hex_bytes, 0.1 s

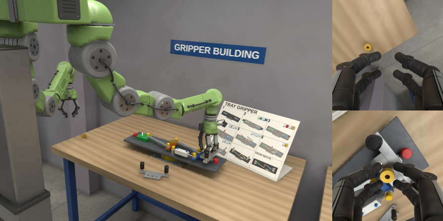R 220 576 1159, 0 100 0, 32 0 -95, 18, tips 18 -17 147, 18 17 147, -18 17 147, -18 -17 147. L -523 523 1425, 0 100 0, -92 0 -39, 23, tips 19 19 146, 18 -19 146, -18 -19 146, -18 18 146. Base. Camera 1534, 1 32 95, 100 -4 0

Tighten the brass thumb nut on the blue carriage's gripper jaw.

7FF8018097FE7FE571DA4800800800800800800800800800800800800800800800800800800D22800800800800800800800800800800800800800800800
